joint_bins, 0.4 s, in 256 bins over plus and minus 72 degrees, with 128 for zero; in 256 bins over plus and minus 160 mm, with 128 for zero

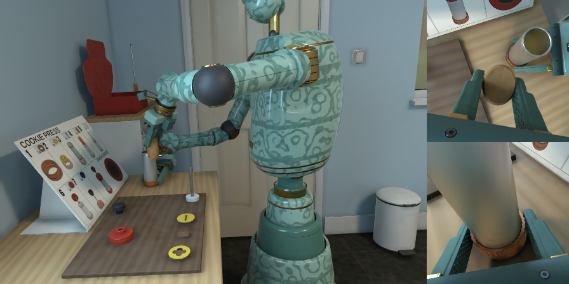R joints 27 10 -27 78 -126 60 -77, 533 -9 17, 35 82 -46, 92 -40 -1, 58. L joints 91 40 -91 115 -137 75 21, 502 88 190, 40 -31 -86, -61 -80 1, 33. Torso joints 351. Base. Camera 373 1099 431, -7 -97 -25, -99 9 -5

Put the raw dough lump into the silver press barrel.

128 128 128 128 128 128 128 112 130 114 130 121 133 128 120 72 128 128 128 128
